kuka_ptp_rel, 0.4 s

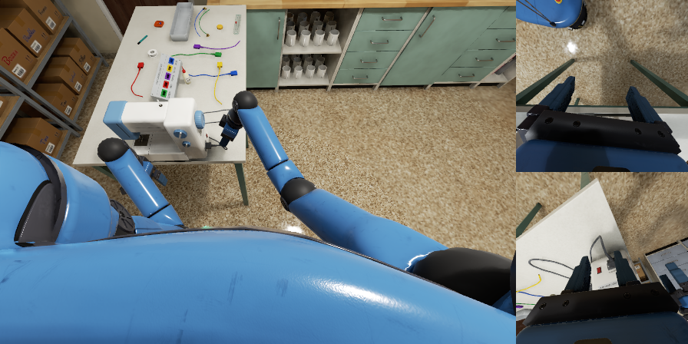R joints -36 34 71 19 -91 -42, 521 201 921, 0 40 -91, -99 14 7, 43. L joints 45 1 114 0 -115 -45, 323 462 872, 0 0 -100, 0 100 0, 94. Torso joints 695. Camera 90 9 1598, 41 6 -91, 14 -99 0

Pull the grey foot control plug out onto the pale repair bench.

R: PTP_REL {A1 -0.41, A2 2.64, A3 -5.08, A4 4.24, A5 1.77, A6 -13.99}
